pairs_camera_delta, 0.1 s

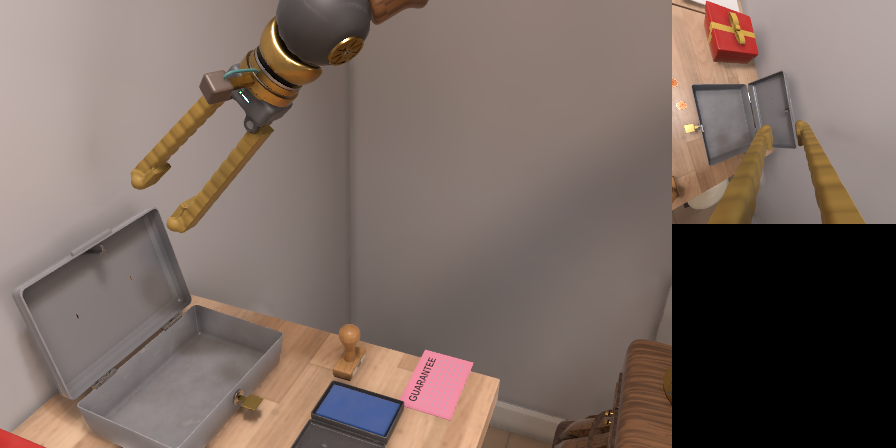R -215 -37 843, -63 54 56, -65 -76 0, 48. Camera 671, -2 -87 -48

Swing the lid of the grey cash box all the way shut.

position x=-37 y=+2 z=+18 rotation rx=+1.5 ry=+4.9 rz=-4.7
